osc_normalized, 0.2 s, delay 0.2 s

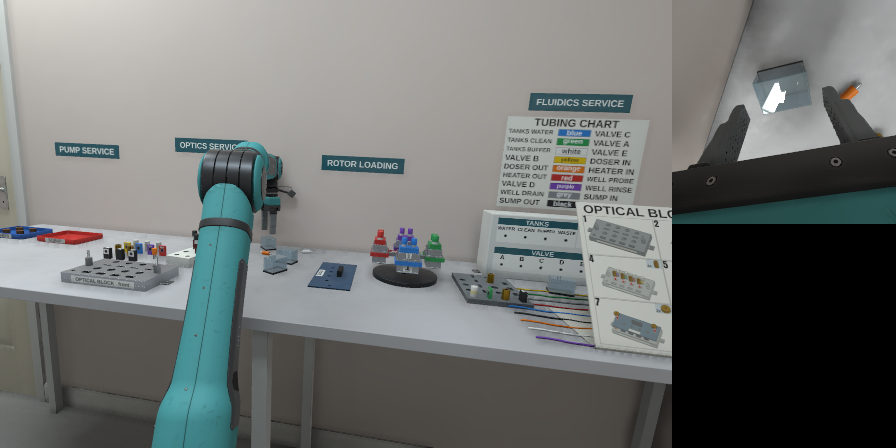R 908 -62 76, 0 0 -100, -92 -39 0, 75. Base. Camera -320 -126 312, 97 -15 -17, -14 -99 5

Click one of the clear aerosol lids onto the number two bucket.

[-0.001, 0.000, -0.080, 0.000, 0.000, 0.000, -0.36, 0.000, 0.000, 0.000]
